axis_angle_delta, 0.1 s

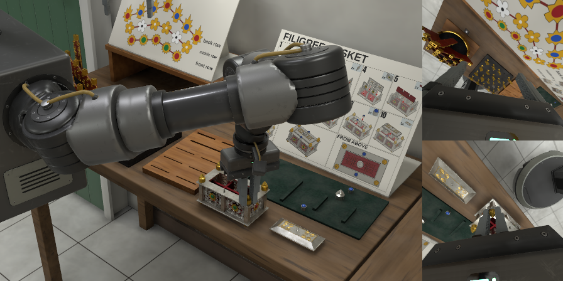R 425 -302 75, 0 0 -100, -95 31 0, 13. L 535 318 288, 0 0 -100, 64 -77 0, 110. Base. Camera -223 -975 788, 54 66 -52, 78 -63 1

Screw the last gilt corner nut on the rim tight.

right position: 0.0 0.0 -0.1; rotation: 0.00 0.00 -1.00 30.0; gripper: 0.0
left position: 0.0 0.0 0.0
